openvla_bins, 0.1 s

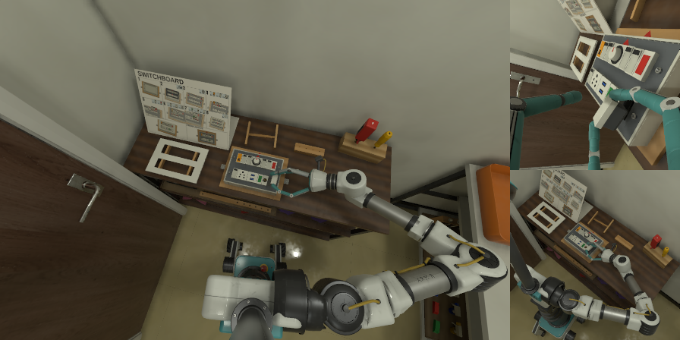R 80 32 880, -90 -5 43, 34 55 76, 45, tips 0 -27 200, 26 14 200, -26 14 200. Base. Camera 953, -1 -36 -93

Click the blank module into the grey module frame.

127 128 129 131 128 129 43 128 128 128 127 127 128 130 128 128 128 128 128
